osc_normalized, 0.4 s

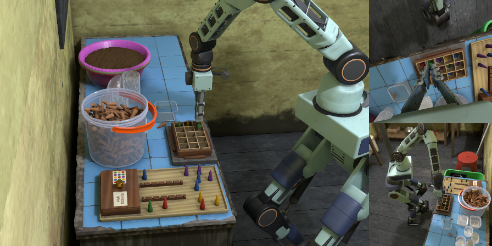R 313 -342 104, 0 0 -100, 37 93 0, 7. Base. Camera 1174 1014 1109, -43 -72 -54, -87 49 3

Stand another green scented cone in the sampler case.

[-0.005, 0.006, -0.151, 0.000, 0.000, 0.000, 0.90, 0.000, 0.000, 0.000]
